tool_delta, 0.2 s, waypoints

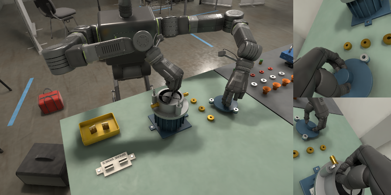R 84 465 587, 7 100 -3, 87 -8 -49, 0, tips 16 39 125, 17 54 126, 6 45 63, -10 42 56, -22 42 52. L 333 573 632, 0 100 0, 54 0 84, 28, tips 15 -25 124, 24 -68 125, 6 -68 125, -10 -43 56, -22 -42 51. Base. Camera 1417, -3 65 76, 100 5 0

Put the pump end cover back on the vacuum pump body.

R500499505500499500500t502510497i501490497m500500500r501499501l500500500 L500500499500500500486t502476493i498514496m500509496r500500500l501501501 B500500500
